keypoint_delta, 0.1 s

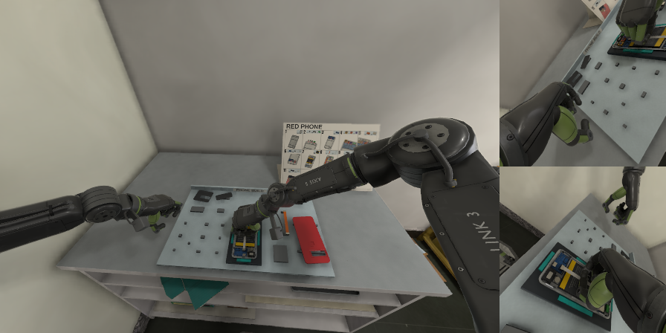R -18 537 311, -1 100 1, -100 -1 7, 0, tips 17 40 104, 20 50 105, 6 45 63, -10 43 56, -22 42 51. L -270 490 332, 0 100 1, -50 1 -87, 18, tips 17 -24 106, 17 -70 107, 6 -43 74, -10 -40 66, -21 -39 59. Base. Camera 560, 0 61 79, 100 0 0

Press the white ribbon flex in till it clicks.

R500501499502500500502500500t502514493i502487492m500500500r500500500l501500501 L499501502499500495503500503t500500500i500499500m500500499r500500499l499500500 B500500500
